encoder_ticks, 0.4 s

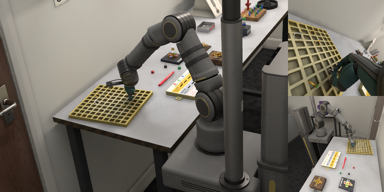R joints 27 29 16 109 -69 37 103, 502 -173 873, 0 0 -100, 47 -88 0, 0, tips 15 31 90, 16 43 91, 6 37 60. Torso joints 527. Base. Camera -466 1201 1844, 48 -72 -50, -86 -49 -11
2350,2376,2229,3285,1267,2466,3219,0,15,31,90,16,43,91,6,37,60,527,0,0,2048

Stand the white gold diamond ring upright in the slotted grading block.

2434,2278,2230,3342,1334,2421,3094,0,14,32,90,16,42,90,6,37,59,527,0,0,2048
